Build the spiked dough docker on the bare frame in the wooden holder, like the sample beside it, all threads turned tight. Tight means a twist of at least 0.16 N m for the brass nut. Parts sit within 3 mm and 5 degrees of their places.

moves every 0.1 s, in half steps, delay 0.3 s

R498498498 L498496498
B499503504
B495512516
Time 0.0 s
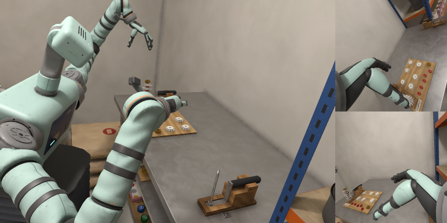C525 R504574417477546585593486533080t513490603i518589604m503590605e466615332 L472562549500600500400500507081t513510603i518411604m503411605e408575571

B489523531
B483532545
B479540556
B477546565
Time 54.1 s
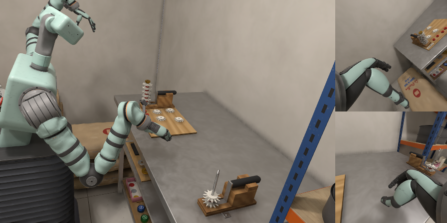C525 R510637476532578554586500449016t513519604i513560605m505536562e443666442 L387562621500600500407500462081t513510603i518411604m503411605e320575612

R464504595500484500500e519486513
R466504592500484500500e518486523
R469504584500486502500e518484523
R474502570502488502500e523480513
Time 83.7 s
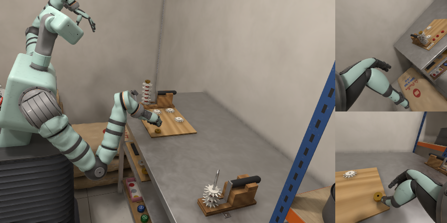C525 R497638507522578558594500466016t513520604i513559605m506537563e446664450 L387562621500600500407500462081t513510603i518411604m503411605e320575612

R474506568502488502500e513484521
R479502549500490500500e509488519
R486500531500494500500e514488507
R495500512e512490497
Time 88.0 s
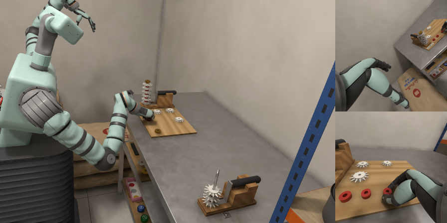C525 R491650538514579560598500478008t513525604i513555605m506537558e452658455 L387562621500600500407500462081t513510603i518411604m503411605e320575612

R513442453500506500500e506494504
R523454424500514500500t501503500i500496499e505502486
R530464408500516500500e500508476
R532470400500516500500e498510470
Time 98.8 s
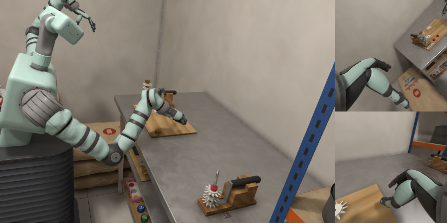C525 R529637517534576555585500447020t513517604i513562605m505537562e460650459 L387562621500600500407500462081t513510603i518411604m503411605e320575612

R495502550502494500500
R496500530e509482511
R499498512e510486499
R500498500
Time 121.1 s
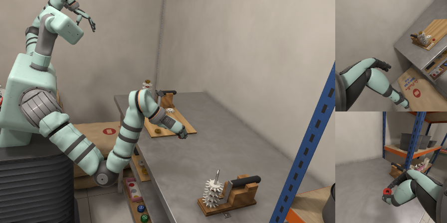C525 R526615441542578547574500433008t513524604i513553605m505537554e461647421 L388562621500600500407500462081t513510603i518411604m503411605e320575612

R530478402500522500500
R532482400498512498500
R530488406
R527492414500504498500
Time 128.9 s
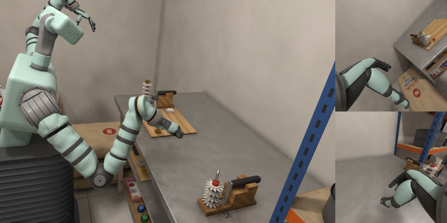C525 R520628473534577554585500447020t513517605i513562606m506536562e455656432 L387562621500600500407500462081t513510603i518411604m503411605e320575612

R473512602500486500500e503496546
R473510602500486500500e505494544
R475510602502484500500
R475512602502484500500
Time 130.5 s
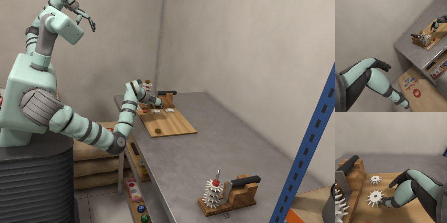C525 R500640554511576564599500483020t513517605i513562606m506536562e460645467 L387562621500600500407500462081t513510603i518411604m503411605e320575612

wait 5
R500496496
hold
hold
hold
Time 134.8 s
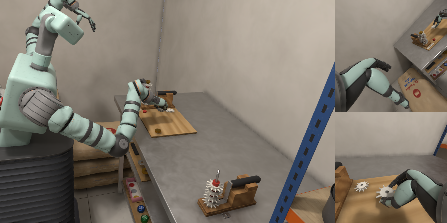C525 R506635540517576563596500473018t513518604i513560606m506537556e464644459 L388562621500600500407500462081t513510603i518411604m503411605e320575612

R521478398498516500500e499508454
R521478398500514500500i500492499e499506452
R523478398500514500500e499504452
R523476398500516500500e499498454
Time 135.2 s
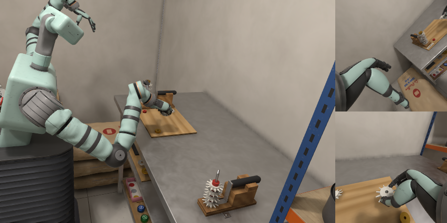C525 R512629516525576560592500462017t513519604i513560605m506537555e464648445 L387562621500600500407500462081t513510603i518411604m503411605e320575612

R521476396500516500500e497496452
R521476396498514500500e497494452
R521476398498514500500e497492452
R523478398500516500500e497490452
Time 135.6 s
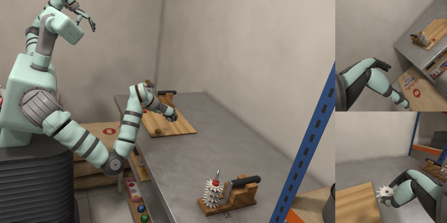C525 R518625494531576557588500452017t514519604i512560606m506537554e463648434 L388562621500600500407500462081t513510603i518411604m503411605e320575612

R524476400500516500500
R522476400500514500500t500507499
R522476400500514500500t500506499i502493499
R521476398498516500500t500507499i502492498
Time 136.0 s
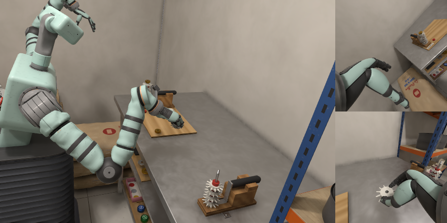C525 R523620471537576553582500443017t514519604i512560606m506537554e462646423 L387562621500600500407500462081t513510603i518411604m503411605e320575612

R522476400498516500500t499506499i501493499
R520476401500514500500t500507499
R522476400500514500500
R522476400500516498500m500500501
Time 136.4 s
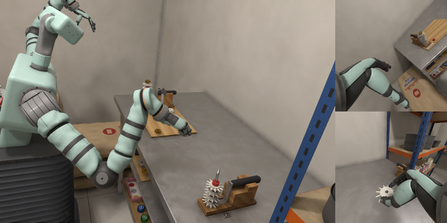C525 R528615449542576549575500434018t513518605i513560605m506537554e461643413 L387562621500600500407500462081t513510603i518411604m503411605e320575612

R520478401498520498500t500508498i501492498
R520480403498522500500t501509498i502491498m499500500
R522482402500516500500m500500499
R522486402i501491498
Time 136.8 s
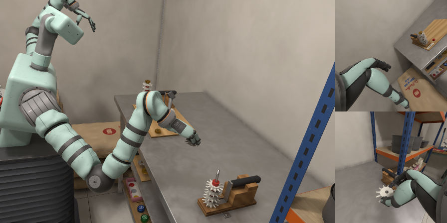C525 R534610427548576544568501426018t513518605i512560606m506537555e459639405 L388562621500600500407500462081t513510603i518411604m503411605e320575612

R520492409498504498500
R517496421498504498500
R512498445
R506498468
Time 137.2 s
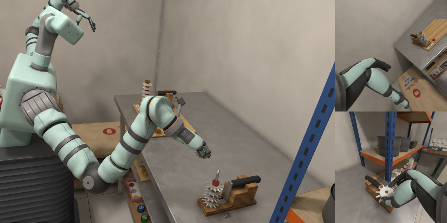C525 R539607405551576540561501421017t513518604i513560605m506537554e458634398 L388562621500600500407500462081t513510603i518411604m503411605e320575612

R501498484500502500500t500508499i501492499
Rt500506499i501495499m500500501
Rm500500502
hold
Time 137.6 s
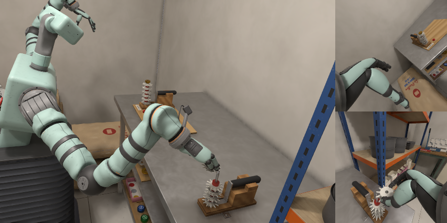C525 R541608394552576539560500420017t513518604i512559605m506537554e457632396 L388562621500600500407500462081t513510603i518411604m503411605e320575612

Rm500500502
hold
hold
hold
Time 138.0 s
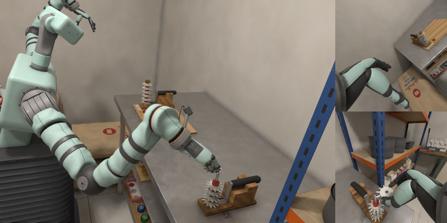C525 R541608394552576538559500419018t513518605i513560605m506537556e457632396 L388562621500600500407500462081t513510603i518411604m503411605e320575612

hold
hold
hold
R498496502
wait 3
R509498507
R519498517
R525498520
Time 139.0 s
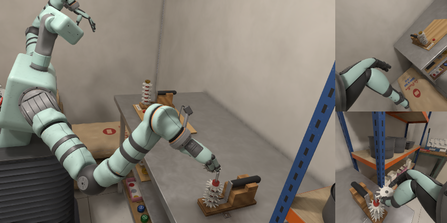C525 R542608394552576538559500419018t513518605i513560605m506537557e457632396 L388562621500600500407500462081t513510603i518411604m503411605e320575612

R527498520
R521504515
R513510509
R504512504
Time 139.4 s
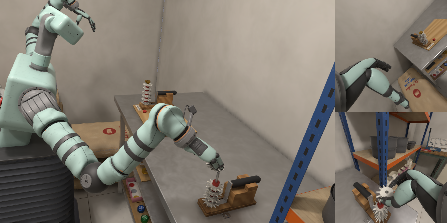C525 R546608398552576538559500419018t513518605i513560605m506537557e460630399 L388562621500600500407500462081t513510603i518411604m503411605e320575612

R498512500
R498514500
R498514500
R498512500
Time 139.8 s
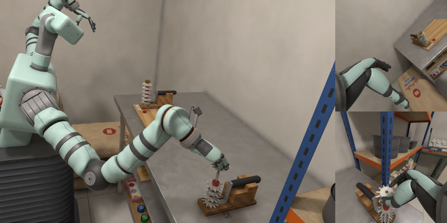C525 R549611400552576538559500419018t513518605i513560605m506537557e460631399 L388562621500600500407500462081t513510603i518411604m503411605e320575612

R498512498
R498514498
R498516500
R498526500
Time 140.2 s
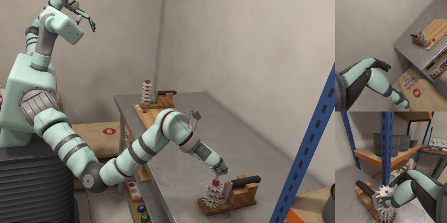C525 R549614400552576538559500419018t513518605i513560605m506537557e459633399 L388562621500600500407500462081t513510603i518411604m503411605e320575612

R498532500
R498528498
R498520498t501504499i500496499
R498508500t500501500i500499500
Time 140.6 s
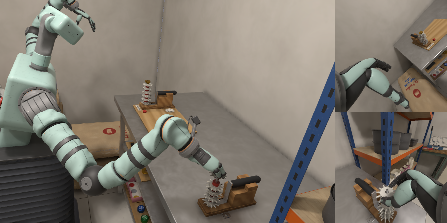C525 R549620400552576538559500419018t513518605i513560605m506537557e456637399 L388562621500600500407500462081t513510603i518411604m503411605e320575612

Rt500499500i500501500
Ri500501500
Rt500498500i500502500
Rt500497500i500503500
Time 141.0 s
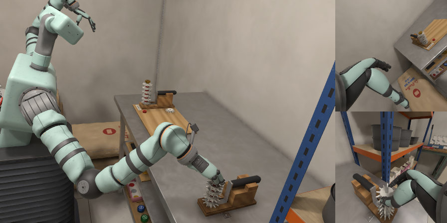C525 R549624400552576539559500419018t513518604i512560605m506537557e455639399 L388562621500600500407500462081t513510603i518411604m503411605e320575612

Rt499494500i500506500m500500501
Ri500506500m500499503
Rm500499504
Rt500499500i500501500m500500504
Ri500499500
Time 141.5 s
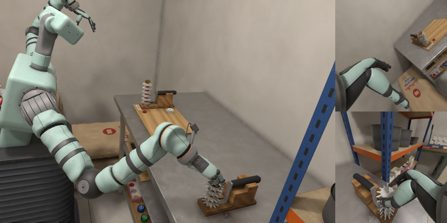C525 R549624400552576538559500419025t513514605i513565605m506537557e455639399 L388562621500600500407500462081t513510603i518411604m503411605e320575612

hold
Rm500500501
hold
hold
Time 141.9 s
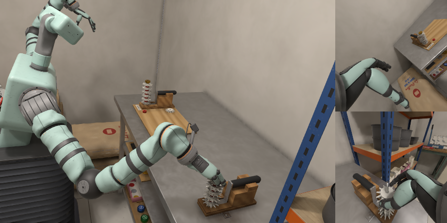C525 R549624400552576538559500419028t513511605i513567605m506537561e455639399 L388562621500600500407500462081t513510603i518411604m503411605e320575612

R485478491
R471460486
R448458497
R429466515500498500500
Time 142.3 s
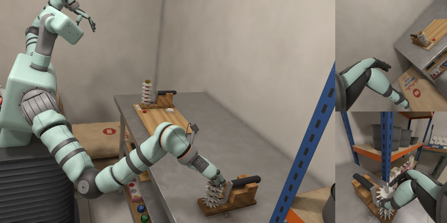C525 R549623400552576539559500419028t513512605i513567605m506537562e455639399 L388562621500600500407500462081t513510603i518411604m503411605e320575612

R437484546500490500500
R453502575500480500500
R464512593500478502500
R466514598500482502500
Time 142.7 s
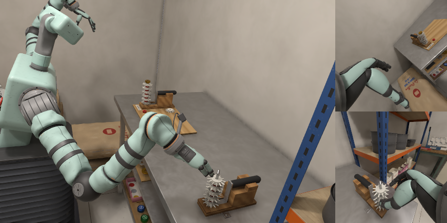C525 R536616403552576540561500421027t513512605i513567605m506537562e452641397 L387562620500600500407500462081t513510603i518411604m503411605e320575612

R464514599500484502500
R462514599500484502500t500503500i500497500
R464514599500482500500t500505500i500495500e504520530
R464514599502482500500t500505500i500495500e508520534
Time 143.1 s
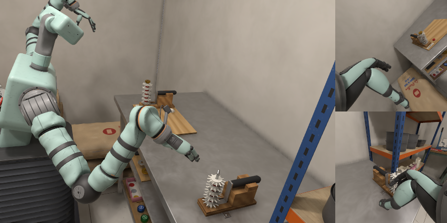C525 R528619424545576546571499430027t513512605i513567605m506537562e451646401 L388562621500600500407500462081t513510603i518411604m503411605e320575612

R464514599502484502500t500505500i500495500e510516533
R466514598500484502500t500502500i500497500e510512535
R464512599500482500500t500506499i501493499m500500499e510510537
R464514599502484500500t499500500i500499500m499500500e513512541
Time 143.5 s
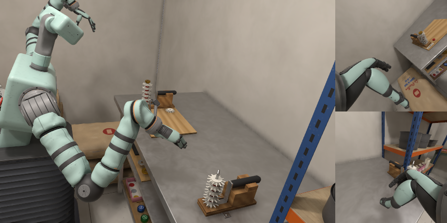C525 R520623446540577551579499439020t513516605i513562605m506537562e452650408 L388562621500600500407500462081t513510603i518411604m503411605e320575612

R464514597502484502500t500501500e513512547
R464512597500482502500m500500501
R464512597500484500500
R464514597500484500500
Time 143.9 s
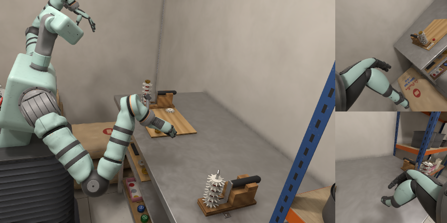C525 R514626465534577554585499447015t513519604i513558605m505537562e454652414 L387562621500600500407500462081t513510603i518411604m503411605e320575612

R466514596502484502500
R466512594502484502500
R464512595500484500500
R466512594500484500500
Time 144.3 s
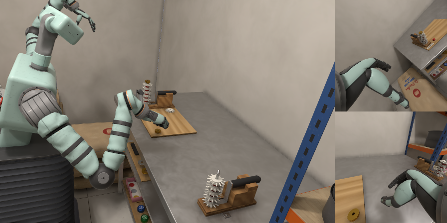C525 R505630490526577558591500459016t513519605i513559605m506537562e457654429 L387562621500600500407500462081t513510603i518411604m503411605e320575612

R466512594502484500500
R464514595502484500500e507492548
R464514595500484500500e509488546
R466512594500484500500e507486550
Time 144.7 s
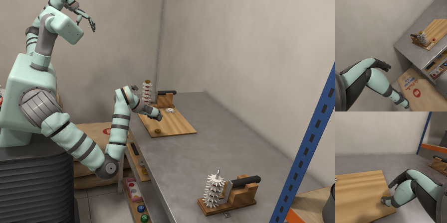C525 R497634512519577560595499470016t513519605i513559605m506537562e458655442 L387562621500600500407500462081t513510603i518411604m503411605e320575612

R468512592502484502500e505484550
R468512590502484502500e503484550
R471510582502486500500e503484546
R474508568502488500500e502484538
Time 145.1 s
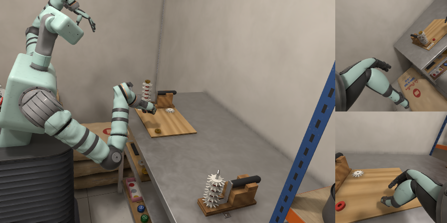C525 R490637534512578562598500482016t513519605i513559605m506537562e459652454 L387562621500600500407500462081t513510603i518411604m503411605e320575612

R481506549500490500500e502486528
R488502531500494500500e501488518
R495500514
R498496502
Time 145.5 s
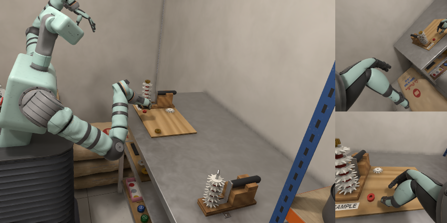C525 R484640550506578563600499491016t513519605i513559605m506537562e459649463 L387562621500600500407500462081t513510603i518411604m503411605e320575612

hold
hold
hold
hold
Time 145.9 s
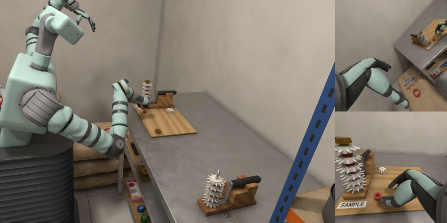C525 R483640552506578563600500492016t513519605i513559605m506537562e459648464 L387562621500600500407500462081t513510603i518411604m503411605e320575612

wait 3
R500498496
hold
R500496496
hold
hold
R499508514
R502518530
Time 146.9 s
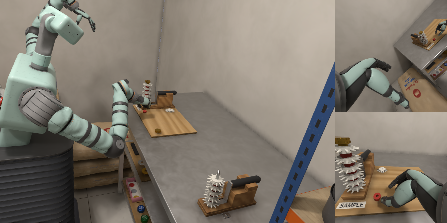C525 R484640552506578563600500492016t513519605i513559605m506537562e459648464 L387562621500600500407500462081t513510603i518411604m503411605e320575612

R502522532
R502522526
R501520516
R500516506
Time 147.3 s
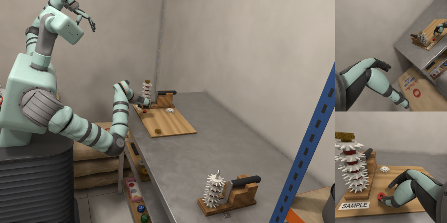C525 R484644557506578563600500492016t513519605i513559605m506537562e459647466 L387562621500600500407500462081t513510603i518411604m503411605e320575612

R500514500
R498514498
R498508496
hold
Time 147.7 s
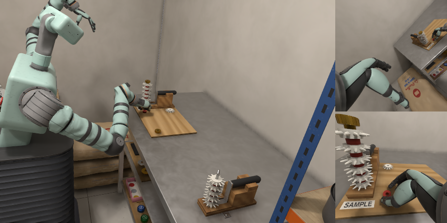C525 R484648560506578563600500491016t513519605i513559605m506537562e458647467 L387562621500600500407500462081t513510603i518411604m503411605e320575612

R500498498
Rt499503500i500497500
Rt499505500i500495500
Ri500494500
Rt499505500i500494500
Rt499505500
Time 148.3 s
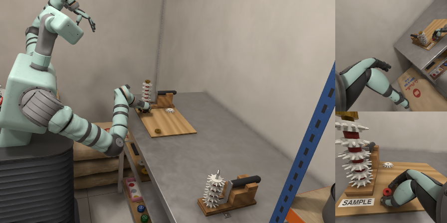C525 R484650560506578563600500492015t513520605i513558606m506537562e458648466 L387562621500600500407500462081t513510603i518411604m503411605e320575612

Rt499503499i500496499
Rt500507498i501493498m500500498
Ri501492497m500500497
Rt500509498i501491498
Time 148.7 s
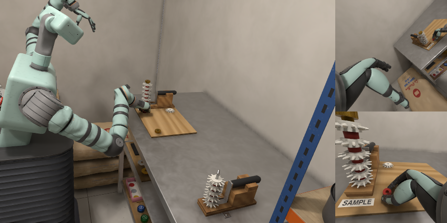C525 R484650560506578563600500491009t513523605i513554606m506537562e458648466 L387562621500600500407500462081t513510603i518411604m503411605e320575612

Rt500507498i501493498m500500497
Rt499505499i500496499m500500497
Ri501495499
Ri501496499m500500498
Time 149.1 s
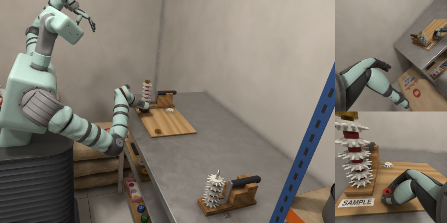C525 R484650560506578563600500491008t514524605i513552605m506537560e458648466 L387562621500600500407500462081t513510603i518411604m503411605e320575612

Ri501495499
R498492498
R498484496
R501462492t500505499e510486503
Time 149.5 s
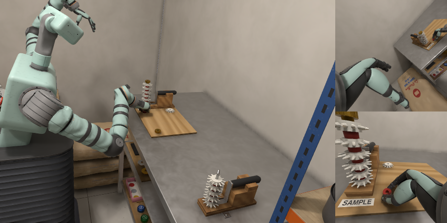C525 R484650560506578563600500491009t514524605i513553606m506537557e458648466 L387562621500600500407500462081t513510603i518411604m503411605e320575612

R507444480e514482503
R515444451502506500500e509496487
R523456424502514500500e506508472
R530466408500516500500e503514460
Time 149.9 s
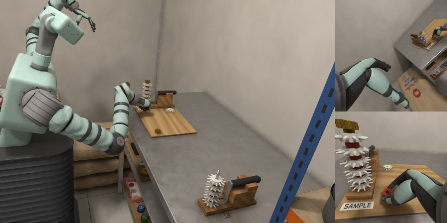C525 R485643558506578563600500492009t513523605i513553606m506537556e460646467 L387562621500600500407500462081t513510603i518411604m503411605e320575612

R532474400498516500500t501506499e501518454
R532476400500516500500t501507498i500494498e499516452
R534476400500516500500i501493498m500500499e499514454
R534476400498518500500t501508498i501492498e499512456
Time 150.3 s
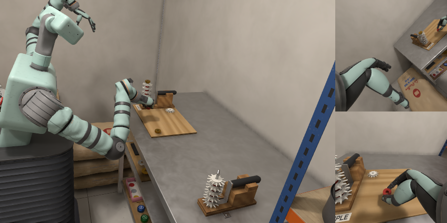C525 R491636539512577563598500481009t513523605i513553606m506537556e460649458 L387562621500600500407500462081t513510603i518411604m503411605e320575612

R533478398498518500500m500500498e499510456
R533478398500516500500t501508498e499508456
R533478398500516500500e499506456
R534476400500518500500m500501499e501502458
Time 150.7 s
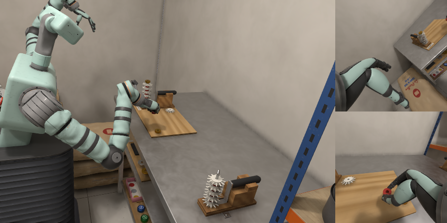C525 R499631518519577561595500469008t513524604i513553606m506537555e460652448 L387562621500600500407500462081t513510603i518411604m503411605e320575612

R532476400498518500500e501498456
R532476400498516500500
R531476398500516500500
R533478398500518500500
